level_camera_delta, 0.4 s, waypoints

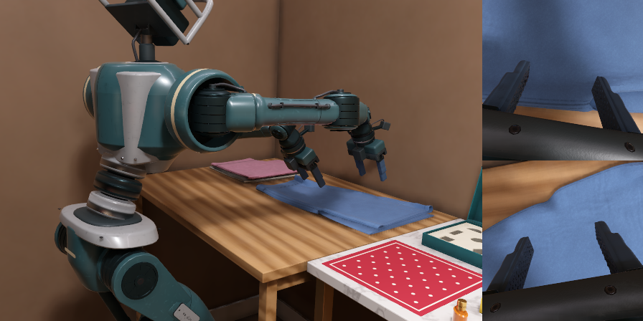R 417 369 1425, 34 91 24, 60 -1 -80, 70. L 221 373 1370, 49 81 32, 50 4 -86, 70. Base. Camera 1227, 0 23 97, 100 -2 0

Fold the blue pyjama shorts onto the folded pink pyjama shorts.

R491543523503507501500 L528544477498494495500
